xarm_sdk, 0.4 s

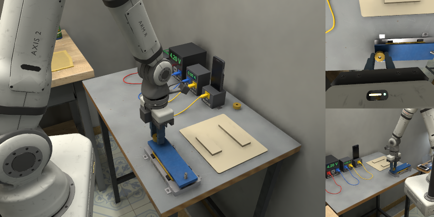R 357 191 56, 0 0 -100, 37 -93 0, 28. Camera 288 -419 598, 11 81 -58, 99 -15 -2
arm.set_servo_cartesian([357.5, 191.4, 55.8, 179.8, 0.3, 22.0])
arm.set_gripper_position(213)

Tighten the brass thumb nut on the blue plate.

arm.set_servo_cartesian([357.5, 191.5, 55.6, 179.8, 0.3, 2.1])
arm.set_gripper_position(167)
